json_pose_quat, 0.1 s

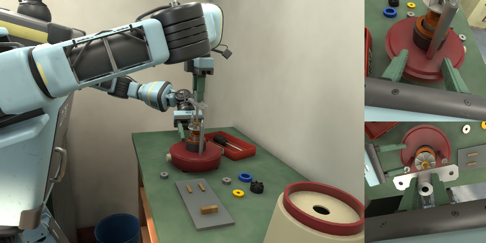R 479 37 231, 0 0 -100, 6 -100 0, 24. L 488 105 66, -7 -89 -45, -100 8 0, 59. Base. Camera 221 -726 399, 25 92 -30, 97 -25 3
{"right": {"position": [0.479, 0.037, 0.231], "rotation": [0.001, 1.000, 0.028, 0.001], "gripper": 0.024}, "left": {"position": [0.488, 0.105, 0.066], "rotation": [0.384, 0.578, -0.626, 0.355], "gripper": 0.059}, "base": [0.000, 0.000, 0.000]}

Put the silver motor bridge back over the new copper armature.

{"right": {"position": [0.480, 0.038, 0.222], "rotation": [0.001, 1.000, 0.028, 0.000], "gripper": 0.001}, "left": {"position": [0.487, 0.106, 0.057], "rotation": [0.376, 0.580, -0.632, 0.352]}}
